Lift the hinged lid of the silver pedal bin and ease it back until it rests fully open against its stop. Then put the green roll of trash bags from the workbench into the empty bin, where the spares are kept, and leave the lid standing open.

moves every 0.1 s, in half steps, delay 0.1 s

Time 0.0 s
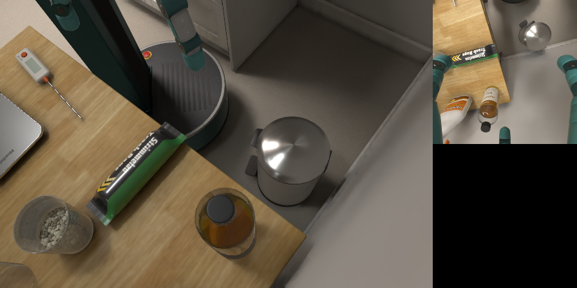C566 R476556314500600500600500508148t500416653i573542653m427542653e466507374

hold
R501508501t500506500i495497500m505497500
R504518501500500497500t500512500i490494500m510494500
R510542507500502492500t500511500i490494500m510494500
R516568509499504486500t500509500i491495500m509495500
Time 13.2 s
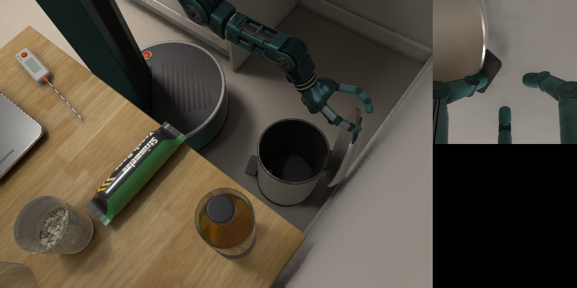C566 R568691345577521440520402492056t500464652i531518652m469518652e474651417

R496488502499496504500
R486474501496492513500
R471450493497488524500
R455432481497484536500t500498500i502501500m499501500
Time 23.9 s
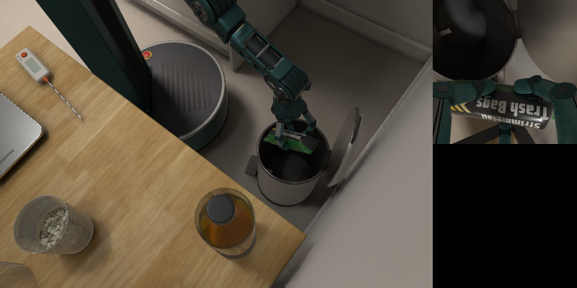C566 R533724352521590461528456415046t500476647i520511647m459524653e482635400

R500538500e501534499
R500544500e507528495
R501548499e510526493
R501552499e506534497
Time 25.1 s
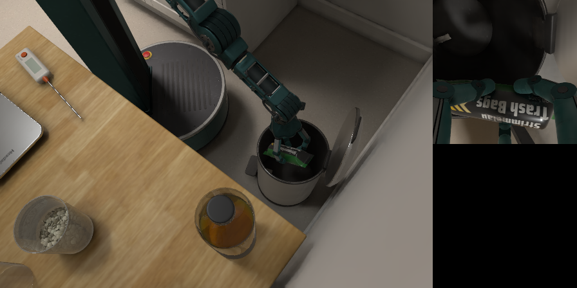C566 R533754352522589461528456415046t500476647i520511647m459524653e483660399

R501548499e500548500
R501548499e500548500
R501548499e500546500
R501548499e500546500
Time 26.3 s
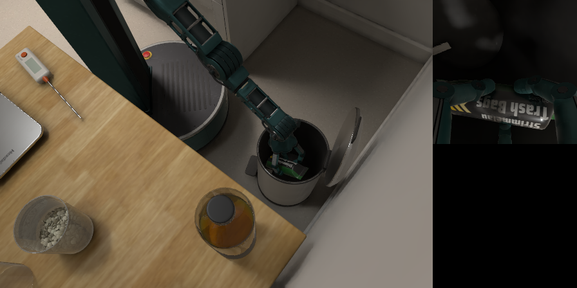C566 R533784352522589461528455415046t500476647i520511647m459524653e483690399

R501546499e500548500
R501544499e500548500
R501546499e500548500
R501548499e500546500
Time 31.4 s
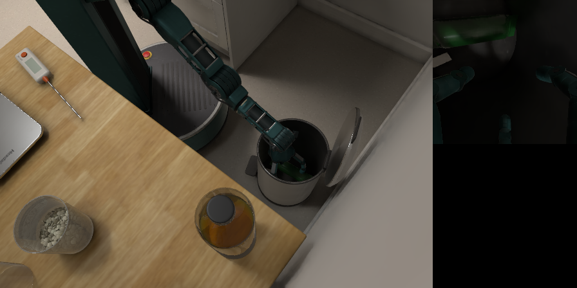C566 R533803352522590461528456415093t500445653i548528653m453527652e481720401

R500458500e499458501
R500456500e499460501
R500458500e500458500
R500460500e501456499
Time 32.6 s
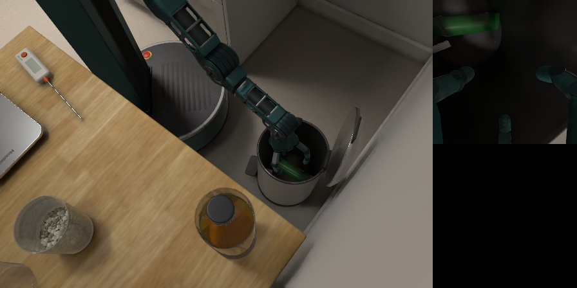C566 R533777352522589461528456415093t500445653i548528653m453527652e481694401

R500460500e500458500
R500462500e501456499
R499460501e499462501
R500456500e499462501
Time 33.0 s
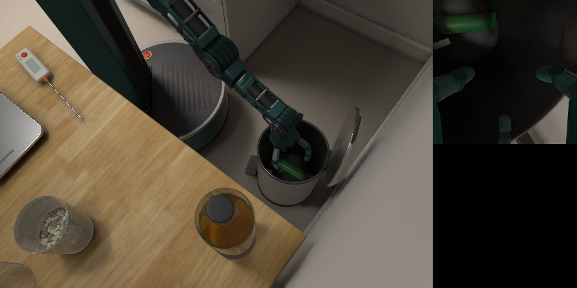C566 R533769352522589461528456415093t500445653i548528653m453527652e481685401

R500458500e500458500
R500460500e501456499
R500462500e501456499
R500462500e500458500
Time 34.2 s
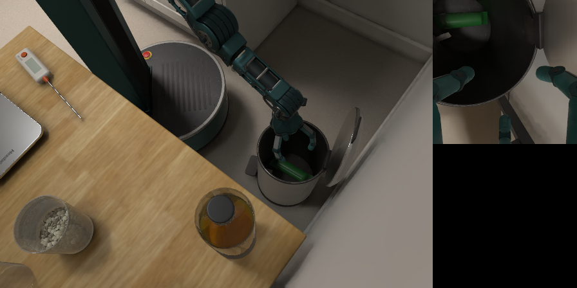C566 R533745352522589461528456415093t500445653i548528653m453527652e482657400

Re500494500
hold
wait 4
R500498500
Re500498500
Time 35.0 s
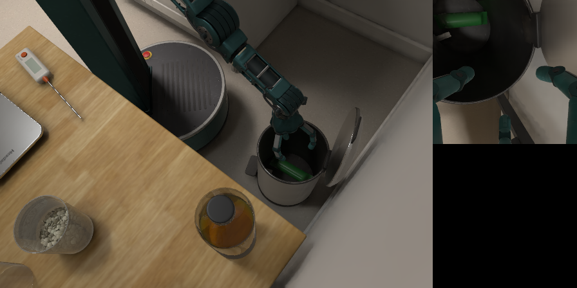C566 R533744352522589461528456415093t500445653i548528653m453527652e483653399

hold
hold
hold
hold
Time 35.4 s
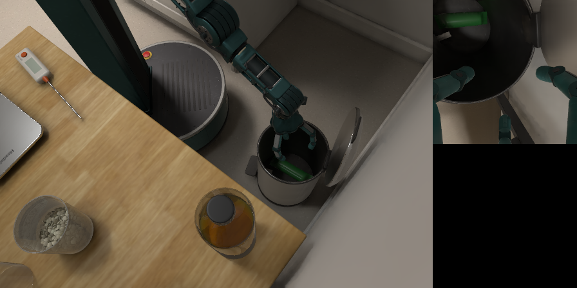C566 R533744352522589461528456415093t500445653i548528653m453527652e483653399

hold
hold
hold
hold
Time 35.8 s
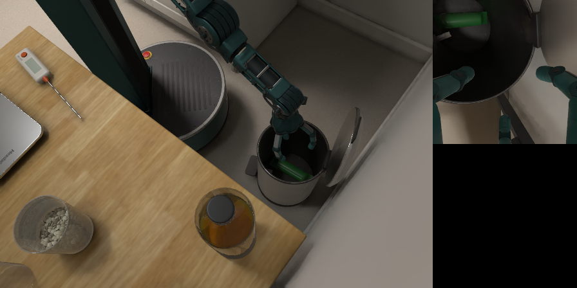C566 R533744352522589461528456415093t500445653i548528653m453527652e483653399

done
